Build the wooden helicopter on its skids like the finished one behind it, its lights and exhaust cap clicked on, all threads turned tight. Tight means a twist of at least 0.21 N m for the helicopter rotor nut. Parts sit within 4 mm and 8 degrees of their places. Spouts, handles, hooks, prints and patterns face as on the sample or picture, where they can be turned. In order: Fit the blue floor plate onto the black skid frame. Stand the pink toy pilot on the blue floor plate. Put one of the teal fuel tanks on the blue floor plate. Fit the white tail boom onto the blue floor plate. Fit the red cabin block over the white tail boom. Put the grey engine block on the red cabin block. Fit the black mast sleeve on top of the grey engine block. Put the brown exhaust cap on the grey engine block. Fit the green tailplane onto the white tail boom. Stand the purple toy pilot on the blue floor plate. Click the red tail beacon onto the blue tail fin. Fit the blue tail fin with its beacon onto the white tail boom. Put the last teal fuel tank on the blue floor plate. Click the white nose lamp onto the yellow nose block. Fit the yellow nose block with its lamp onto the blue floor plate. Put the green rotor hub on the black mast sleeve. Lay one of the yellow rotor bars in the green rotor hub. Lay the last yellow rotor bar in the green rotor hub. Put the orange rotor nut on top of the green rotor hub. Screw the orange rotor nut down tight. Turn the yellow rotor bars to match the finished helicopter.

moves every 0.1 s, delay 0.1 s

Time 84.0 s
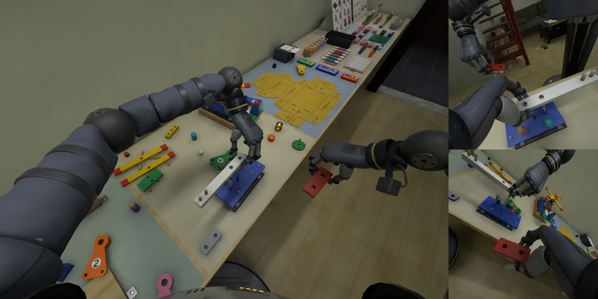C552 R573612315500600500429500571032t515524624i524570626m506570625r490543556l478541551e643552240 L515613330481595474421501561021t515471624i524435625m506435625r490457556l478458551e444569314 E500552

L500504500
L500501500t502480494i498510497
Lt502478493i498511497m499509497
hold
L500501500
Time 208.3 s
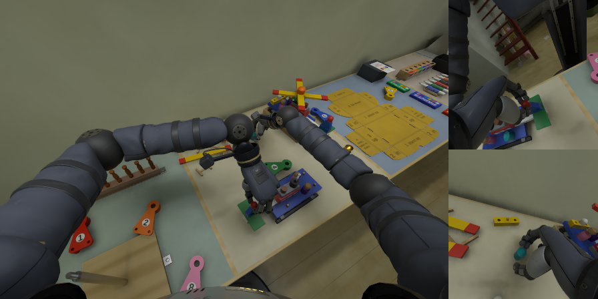C552 R535649388476597496485500599041t515519624i523575625m506575625r490540566l479539560e590600295 L524624298501600495440505580011t516466624i524440625m506440625r490457556l478458551e435581310 E500552

L500506499t501486496i499506498m500507497
Rt501510499i500495499m500496499r500500499l500501499 Lt501484494i498508497m500508496
Rt500500501i500497500m500498500r500501500 Lt501485495
Rt500503499i500496499m500497499 Lt501486496i499507498m500507497
Rt502519494i499488497m499488496r500500498l501500498 Lt501485495
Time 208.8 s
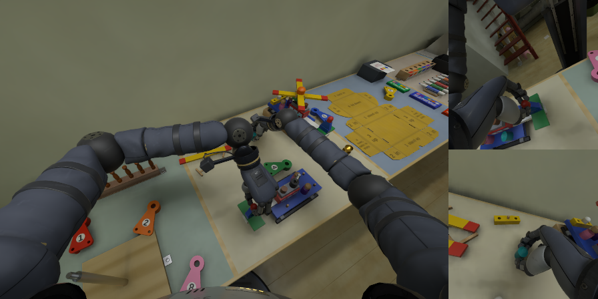C552 R535651388476597496485500599021t515529624i523565625m506566625r490540566l478539559e590600295 L524626298501600495440505580010t516466624i523440625m506440624r490457556l478458551e435582309 E500552

Rt504535484i498482493m499482492r500500497
Rt504533486m499484493l501500497
Rt502527489i497485495m500486494r500500497 Lt501490497i499505498m500505498
Rt501522492i497487496m500487495r500500497l501500498 Lt500497499i499502499m500502499
Rt501518494i498489497m500490496l500500498 Lt500501500i500499500m500499500
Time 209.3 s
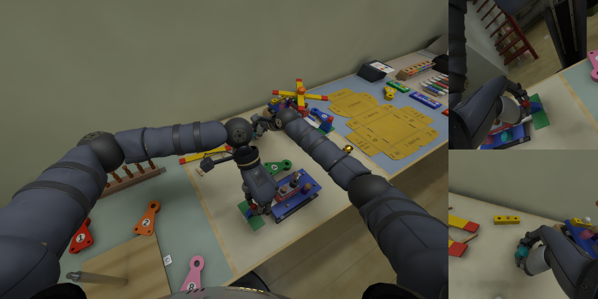C552 R535650388476597496485500599015t516532623i524562625m505562625r490540563l479540556e590600295 L524626298501600495440505580011t516466624i524440625m506440625r490457556l478458551e435582309 E500552

Rt500513496i498492497m500492497r500500497l500500498 L500501500t500502500i500498500m500498500
Rt500508498i499494498m500494498l500500498 Lt500503500i500497500m500497500
Rt499505499i499496499m501496499r500501497l500501498 Lt500504500i500496500m500496500
Rt499504499i499497499m501497499l500501498 Lt500506500i500494500m500494500r500502504l501502503
Rt499503499m500498499 Lr500501504l500501503
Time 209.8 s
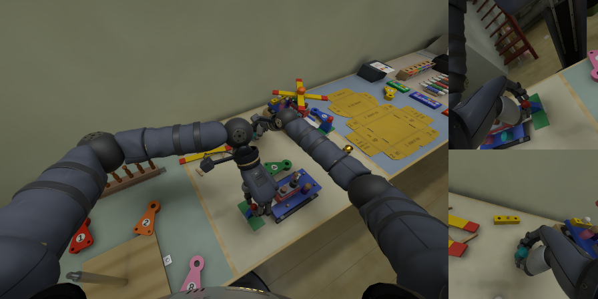C552 R535650388476597496485500599018t515530624i524562625m506562625r490541558l479540553e590600295 L524626298501600495440505580020t516470624i524436625m506436625r490457556l478458551e435582309 E500552

Rt500503499i499498499r499501500l500501500 Lt499503500r500502507l501502505
Rt500503499i500499500m500498499l500500501 Ll500501503
R500499500t501507499i500498500m500497499r500501501 Lr500501505
R499492499t501512497i499495499m500495498r500501500 Lr500500502l500500502
R497484498501501500500t501513496i499494498m500494497r500501499l500501499 Lr500500502
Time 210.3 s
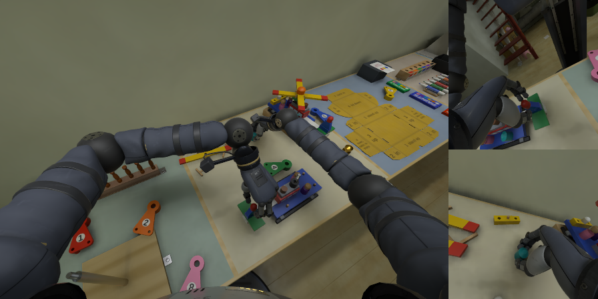C552 R535650388476597496485500599019t515529624i524562625m506562625r490542558l478541553e590600295 L524626298501600495440505580027t515474624i524432625m506432625r490460564l478460556e435582309 E500552

R492475493501503500500t501511497m500493498r500501498
R485469486500505500500t500509498m500494499 Ll501500502
R477466479499508500500i499495499l501500499
R472468475499510500500t500508498i499496499m500495498r500500499 L499498500
R471472475500510500500t500506498i499497499m500496498 L499491500l500501501
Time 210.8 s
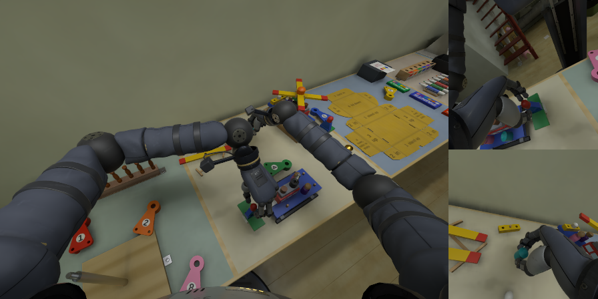C552 R528635381475597499495500600017t515529624i524561625m506562626r490543557l478542551e592600295 L524626298501600495440505580027t515474624i524432625m506432625r490460566l479460559e435582309 E500552

R473477477500509500500t500505499i499498499m500497498r500500501l500500501 L498483501500499500500t500504500i499496500m500496500e497488504
R479484482500507500500t500503499i500499500m500498499r500499502l500499502 L490479505501494500500
R486490488500504500500t500504499r500499503 L480479512501489500500
R492495493499502500500t500508499i500497500m500497499r500499501 L467485519500483500500
L457492524500477501500
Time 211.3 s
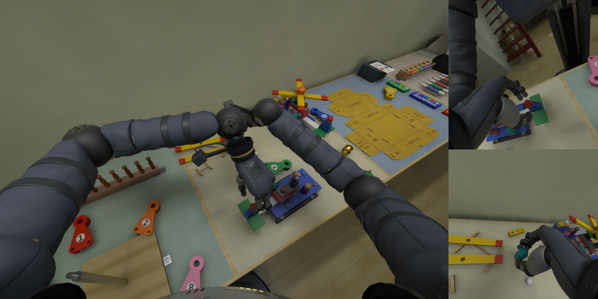C552 R517625371475597503508499600019t515528624i524562625m506562625r490542559l478541553e587602296 L518617301502600496431504573035t515478624i523428625m506428625r490460566l478461560e423576309 E500552

Rt500506499i499497499r500501499 L453496526500474501500
Rt500504499 L452497527500474501500e446491475
Rt500503499i499498499m500498499r500500501l501500501e502498502 L452498527500474501500e450490472
Rt500503499r500499502 L453498527501475501500e455490470
Rt500502500i500499500r500499503l501499502 L453498527501475501500
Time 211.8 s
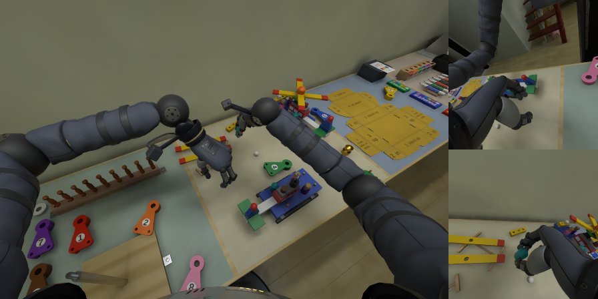C552 R517625371475597502509500600019t515528625i524561625m506562625r490542558l478541553e588601296 L495615314502600497407503537035t515478624i523428625m506428625r490460566l478461560e400572297 E500552

Rl500499502 L452498527500474501500
Rm500499500r500499502l500499502 L452498526500474501500
Rr500499502l500500502 L453498527500474501500
Rt501502499 L453499527501474501500
Rr500500502 L453499527501475501500
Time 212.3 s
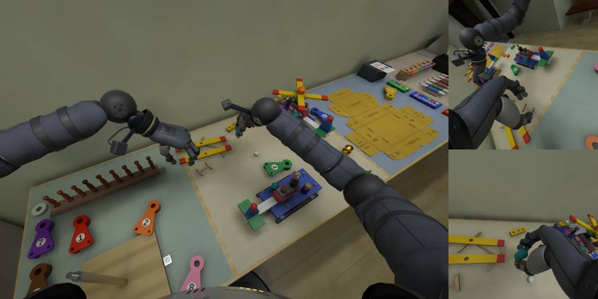C552 R517625371475597502508500600020t515528625i524562626m506562625r490541562l479539556e588601296 L469614329502600498401502488035t515478624i523428625m506428625r490460566l478461560e382568280 E500552

Rl500500501 L453498527500475501500e484489477
L453498527500474501500e487488480
Rt500502500 L456498526501476501500
Ri500499500 L460498523501478502500
L470499517500483501500
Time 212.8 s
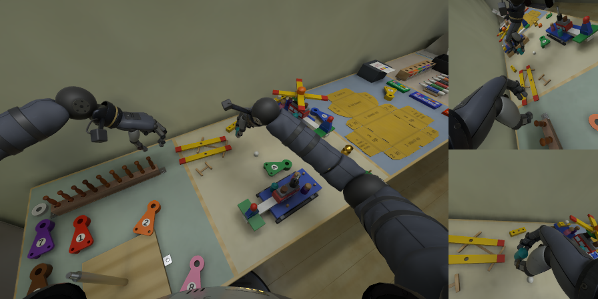C552 R517625371475597502508500600020t516527624i524562626m506562625r490540564l478540558e588601296 L443613343501600500417501444035t515478624i523428625m506428625r490460566l478461560e374563268 E500552

L480499511500489501500
L490499506500494501500
L497499502
hold
L500500500
